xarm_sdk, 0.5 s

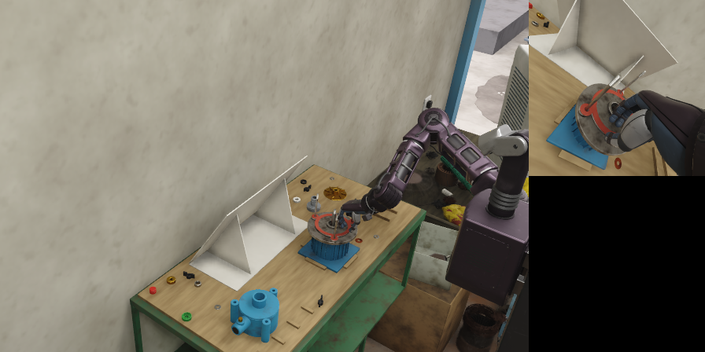R 468 -58 146, 6 -1 -100, 99 -12 6, 16, tips 12 25 104, 20 53 105, 5 53 105, -9 34 54, -18 33 47. Base. Camera -137 1255 1238, 49 -68 -54, -80 -60 5
arm.set_servo_cartesian([467.7, -58.1, 146.5, 176.3, 0.0, 83.3])
arm.set_gripper_position(164)
arm.move_thumb(12.4, 25.0, 104.2)
arm.move_index(19.8, 52.9, 104.9)
arm.move_middle(5.3, 53.5, 104.9)
arm.move_ring(-8.5, 33.7, 54.1)
arm.move_little(-18.0, 33.3, 47.2)
base.move(0.0, 0.0, 0.0)

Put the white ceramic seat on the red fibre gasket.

arm.set_servo_cartesian([475.2, -102.1, 228.9, 176.4, 0.0, 86.5])
arm.set_gripper_position(373)
arm.move_thumb(12.4, 15.3, 104.2)
arm.move_index(19.8, 63.6, 104.8)
arm.move_middle(5.3, 63.5, 104.9)
arm.move_ring(-8.6, 33.9, 55.5)
arm.move_little(-18.2, 33.3, 48.9)
